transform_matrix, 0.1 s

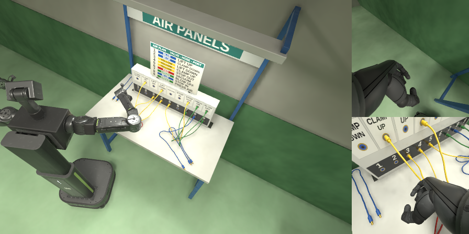R 506 -341 986, 43 53 -73, 19 -84 -50, 14, tips 14 21 91, 14 58 92, 5 37 62, -8 34 55, -18 33 50. L 392 374 1046, 10 -62 -78, -65 -64 42, 14, tips 14 -21 90, 14 -58 91, 5 -37 62, -8 -34 56, -18 -33 50. Base. Camera -503 -733 2212, 58 -3 -81, 9 -99 10
right matrix: 0.885 0.186 0.427 0.506 -0.078 -0.844 0.530 -0.341 0.459 -0.502 -0.733 0.986; gripper: 0.014; thumb: 0.014 0.021 0.091; index: 0.014 0.058 0.092; middle: 0.005 0.037 0.062; ring: -0.008 0.034 0.055; little: -0.018 0.033 0.050
left matrix: 0.756 -0.647 0.097 0.392 -0.465 -0.636 -0.615 0.374 0.460 0.420 -0.782 1.046; gripper: 0.014; thumb: 0.014 -0.021 0.090; index: 0.014 -0.058 0.091; middle: 0.005 -0.037 0.062; ring: -0.008 -0.034 0.056; little: -0.018 -0.033 0.050
base: 0.000 0.000 0.000

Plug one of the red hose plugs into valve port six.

right matrix: 0.835 0.452 0.314 0.474 0.235 -0.809 0.538 -0.301 0.498 -0.376 -0.782 0.954; little: -0.018 0.033 0.049
left thumb: 0.014 -0.020 0.091; index: 0.014 -0.059 0.092
